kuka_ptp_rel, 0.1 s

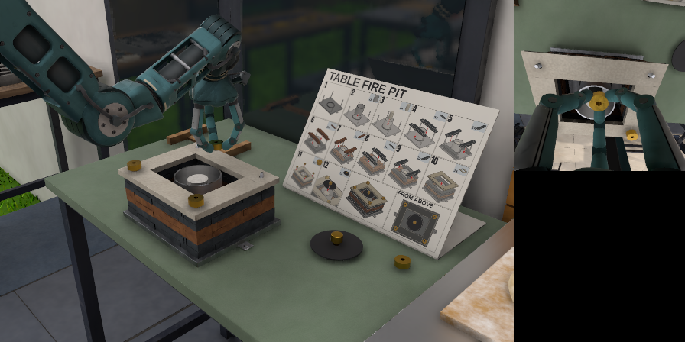R joints 19 28 86 35 -93 125, 553 -96 170, 0 -1 -100, -72 -69 1, 23, tips 0 -20 151, 17 10 151, -17 10 151. Torso joints 826. Base. Camera -330 -630 603, 81 40 -44, 44 -90 -2

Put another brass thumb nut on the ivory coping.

PTP_REL {A1 -2.17, A2 2.35, A3 -4.26, A4 0.66, A5 0.41, A6 -2.50}
GRIP(7.9)
